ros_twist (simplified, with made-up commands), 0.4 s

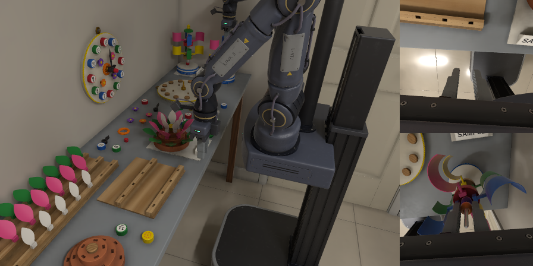R 406 -576 215, 1 0 -100, -3 -100 0, 19. L 262 297 122, 0 0 -100, -4 -100 0, 23. Base. Camera 52 1056 680, 24 -81 -53, -95 -31 4

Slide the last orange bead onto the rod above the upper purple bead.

right_twist: {linear: {x: -0.002, y: 0.001, z: -0.019}, angular: {x: 0.00, y: 0.01, z: 0.00}}
right_gripper: {position: 0.034}
left_twist: {linear: {x: 0.000, y: 0.000, z: 0.000}, angular: {x: 0.00, y: 0.00, z: 0.00}}
left_gripper: {position: 0.023}
cmd_vel: {linear: {x: 0.000, y: 0.000}, angular: {z: 0.000}}
